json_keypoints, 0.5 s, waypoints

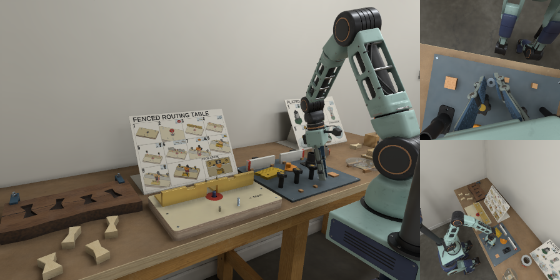R 362 -158 46, -23 -12 -97, -43 90 -1, 23. Base. Camera -291 760 474, 82 -50 -28, -51 -86 2
{"arm": {"points": [389.3, -143.9, 162.1, 370.7, -177.3, 46.4, 352.3, -138.9, 46.1]}, "base": [0.0, 0.0, 0.000]}

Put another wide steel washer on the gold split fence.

{"arm": {"points": [392.6, -128.3, 205.1, 375.8, -161.6, 89.2, 355.4, -125.2, 89.2]}, "base": [0.0, 0.1, 0.000]}
